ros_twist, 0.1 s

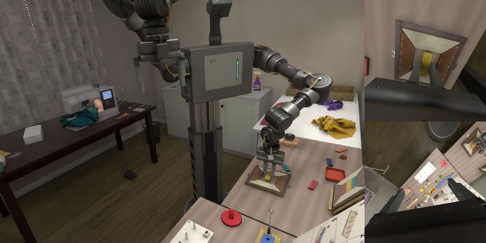R 483 -413 548, 0 0 -100, 0 100 0, 110. L 427 61 45, 0 0 -100, -84 -55 0, 22. Base. Camera 1072 -565 680, -87 30 -38, 35 93 -8

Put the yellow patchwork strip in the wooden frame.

right_twist: {linear: {x: 0.000, y: 0.000, z: 0.000}, angular: {x: 0.00, y: 0.00, z: 0.00}}
right_gripper: {position: 0.110}
left_twist: {linear: {x: -0.001, y: 0.003, z: -0.030}, angular: {x: -0.02, y: -0.08, z: 0.00}}
left_gripper: {position: 0.021}
cmd_vel: {linear: {x: 0.000, y: 0.000}, angular: {z: 0.00}}
